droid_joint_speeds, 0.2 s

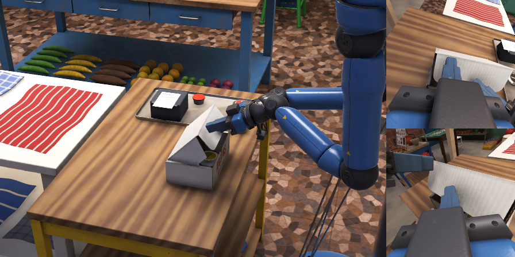R joints -13 -18 105 -108 33 104, 469 -8 168, 69 69 -21, 71 -71 0, 0. L joints -36 -15 121 -39 -56 46, 485 67 210, 89 0 -46, 3 -100 5, 0. Torso joints 736. Base. Camera 64 1581 1184, 26 -81 -53, -96 -30 -1

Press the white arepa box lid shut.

[-0.01, 0.00, 0.01, 0.00, -0.01, 0.00, 1.00, 0.40, 0.64, 0.04, 1.12, -0.80, -1.02, 1.00, 0.000, 0.000, 0.000, 0.00]
